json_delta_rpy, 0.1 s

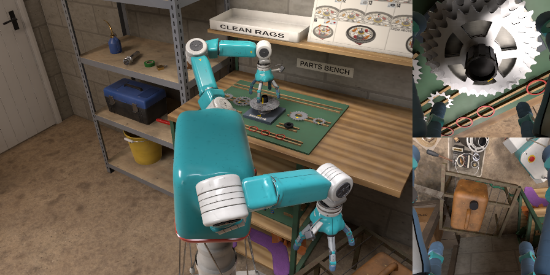R 294 -384 1002, 0 0 -100, 0 100 0, 126, tips 0 -73 123, 72 0 123, 0 72 123, -72 0 123. L 283 531 980, 2 -1 -100, 86 -51 2, 121, tips 0 67 124, 67 0 123, 0 -67 123, -67 0 123. Base. Camera 20 -1079 1824, -1 84 -55, 100 -3 -7

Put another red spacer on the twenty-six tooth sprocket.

{"left": {"position": {"x": -0.1, "y": 1.0, "z": 0.7}, "grip": 0.95}}
